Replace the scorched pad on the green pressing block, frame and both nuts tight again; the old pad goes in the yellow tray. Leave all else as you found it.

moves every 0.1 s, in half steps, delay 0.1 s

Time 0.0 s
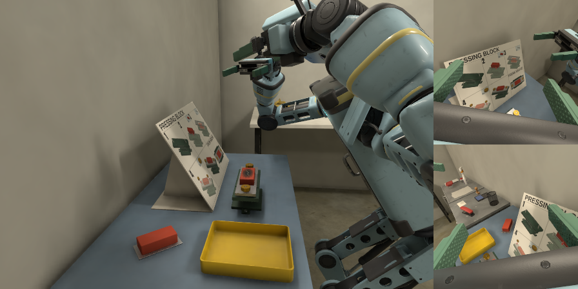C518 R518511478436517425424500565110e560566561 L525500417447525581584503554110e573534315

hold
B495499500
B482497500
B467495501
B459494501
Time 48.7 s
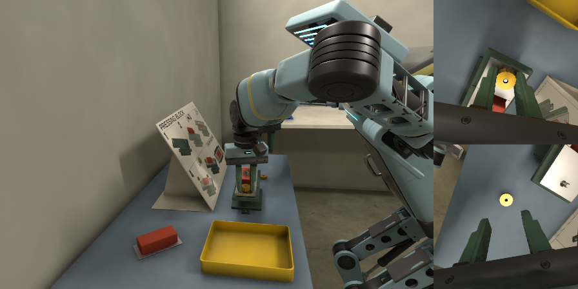C518 R542582480500600500415500448042e569539551 L520589422500600500400500493025e550503358

L502498501500594500500
L500498500500610500500e495522486
L498500499500608500500
L498502499500608500500
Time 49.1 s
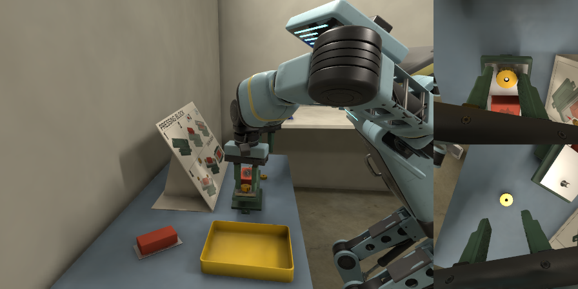C518 R542582480500600500415500448042e569539551 L520588422500600500412500547035e550506356

L500500500499608502500e496518492
L502500501497608500500
L500500500498608499500
L500500500500608500500e496520492
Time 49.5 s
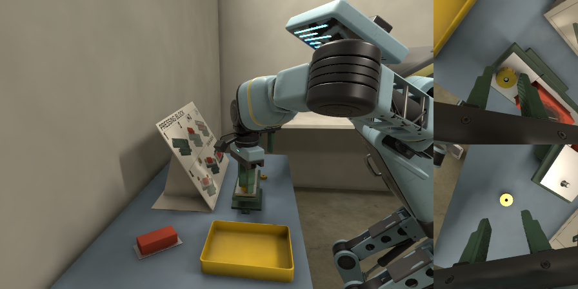C518 R542582480500600500415500448042e569539551 L520588422500600500475500597035e549509354

L500500500500608500500
L501502498500610500500
L500500500500608500500e499514492
L500500500500608500500
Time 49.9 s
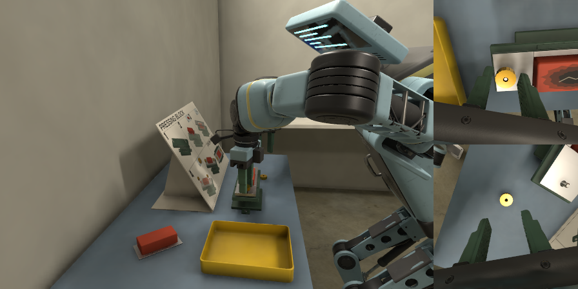C518 R542582480500600500415500448042e569539551 L520588422500600500546500589035e548512353

L500500500500608500500
L500500500499608502500e497514498
L500500500499610502500
L500502500498608499500
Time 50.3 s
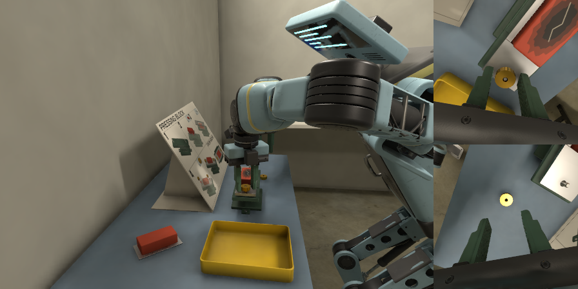C518 R542582480500600500415500448042e569539551 L520588422500600500597500526035e548515352

L500500500498608499500e497512498
L500500500500608500500
L500500500500608500500
L500500500500608500500e498514496
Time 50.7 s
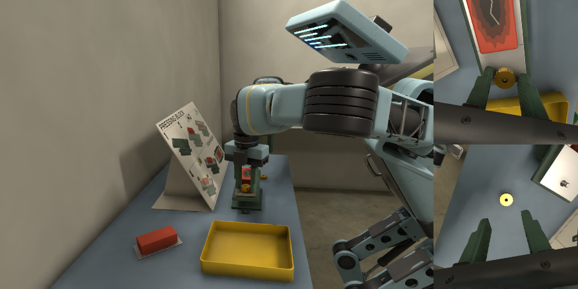C518 R542582480500600500415500448042e569539551 L520588422500600500578500438035e547518351

L500500500498608499500
L500500500498608499500
L500500500499608502500e498508499
L500500500499610502500
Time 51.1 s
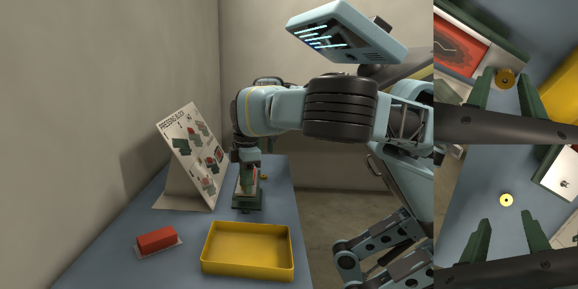C518 R542582480500600500415500448042e569539551 L520588422501600500517500401035e547520351

L500500500500608500500e497512500
L500500500500608500500
L500500500498602499500
L500500500498562499500
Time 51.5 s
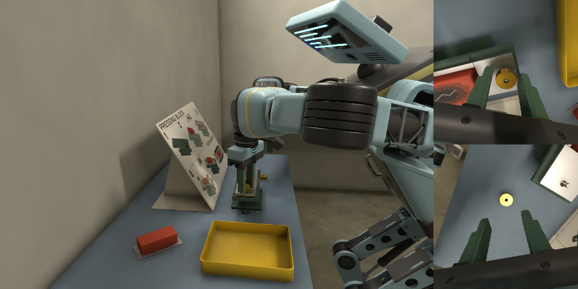C518 R542582480500600500415500448042e569539551 L520588422500600500430500428035e547522350

L500500500500520500500
hold
hold
L500500500500454500485e499502502
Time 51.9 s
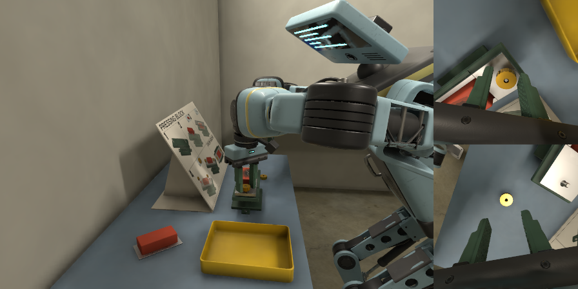C518 R542582480500600500415500448042e569539551 L520588422500600500413500450035e547522350

L500500500500408500500
L500500500500392500500e500494503
L500500500500392500500
L500500500502392501500e502494501
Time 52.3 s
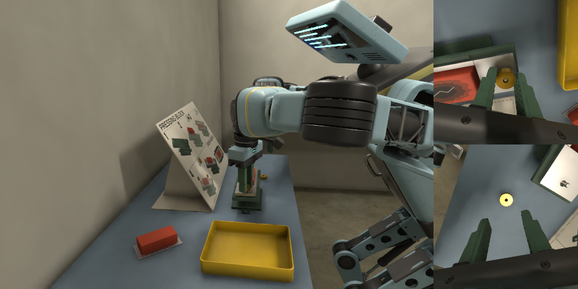C518 R542582480500600500415500448042e569539551 L520588422500600500443500418025e547521351

L500500500502390501493
L500500500501390498504e500494503
L500500500501392498500
L501500498502392501500
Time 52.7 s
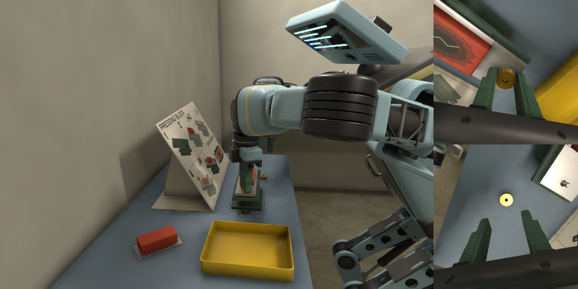C518 R542582480500600500415500448042e569539551 L520588422500600500533500406025e547519351

L501500498502392501500e503492500
L501500498500392500500
L501500498500392500500e502492501
L501500498500392500500
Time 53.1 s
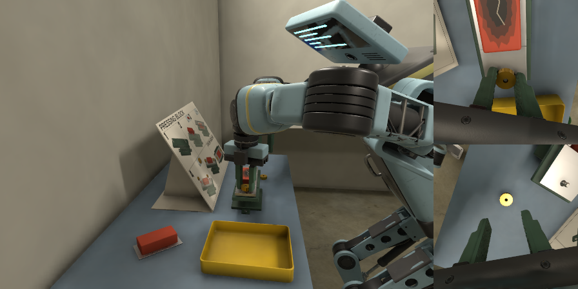C518 R542582480500600500415500448042e569539551 L520588422500600500587500452025e547517352

L501500498500390500500e503490500
L501500498502392501500
L501500498502392501500
L501500498500392500500e503490502
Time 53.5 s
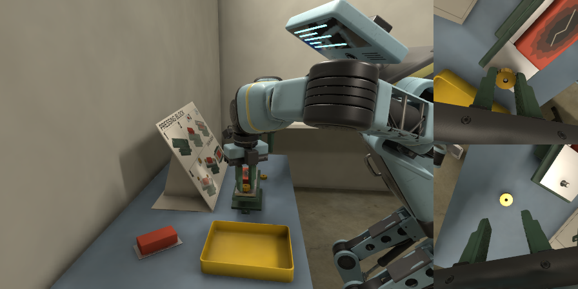C518 R542582480500600500415500448042e569539551 L520588422500600500591500542025e548514352

L502500497500392500500
L502500497501392498500
L503500500501392498500e502488504
L503500500501390498500
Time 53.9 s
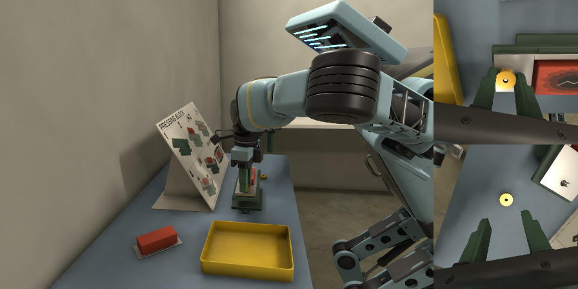C518 R541582480500600500415500448042e569539551 L520588422500600500531500595025e548511353

L503500500501392498500
L503500500501392498500e503486505
L503500500500392500500
L503500500500392500500e503486505
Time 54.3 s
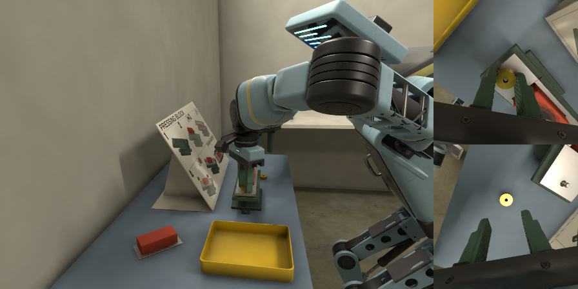C518 R542582480500600500415500448042e569539551 L520588422500600500450500587025e549508355

L503500500503390500500
L502498501503390500500
L502498501500400500500e504482511
L502498501500438500500
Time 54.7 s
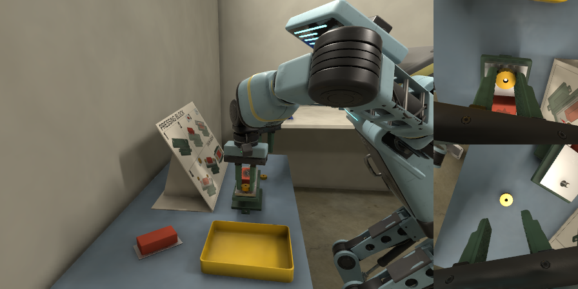C518 R542582480500600500415500448042e569539551 L520588422500600500402500521025e550504357

hold
hold
hold
L502500501500546500510
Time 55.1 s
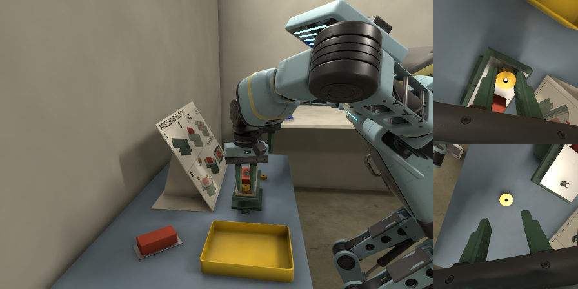C518 R542582480500600500415500448042e569539551 L520588422500600500400500494025e550503357

L502500501500592500509
L500500500500608500500e494522488
L498500499500608500500
L498500499498608499500
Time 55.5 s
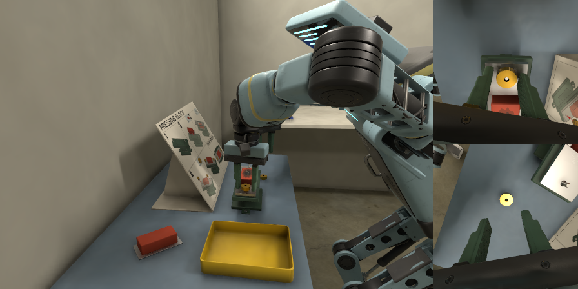C518 R542581480500600500415500448042e569539551 L520588422500600500412500547034e550506356

L500500500497608500500e496518492
L500500500500608500500
L501500498500608500500
L500500500500608500500e497516490
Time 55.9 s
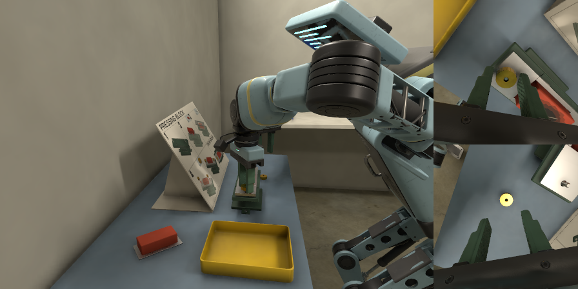C518 R542582480500600500415500448042e569539551 L520588422500600500475500597034e549510354

L500500500500608500500
L500500500500608500500
L500500500499610502500e497516495
L500500500499610502500
